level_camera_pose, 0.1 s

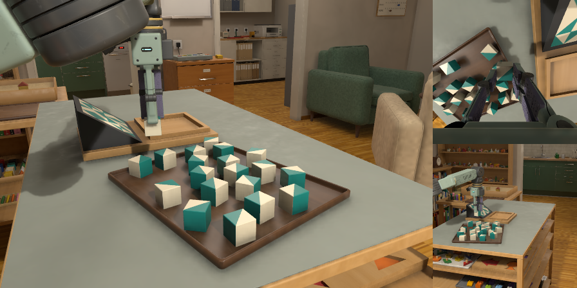R -129 156 649, 0 100 -1, -18 1 98, 31. Base. Camera 272, -1 33 94, 100 2 0
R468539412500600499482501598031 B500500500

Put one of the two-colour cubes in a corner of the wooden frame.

R469539427500600500478500598028
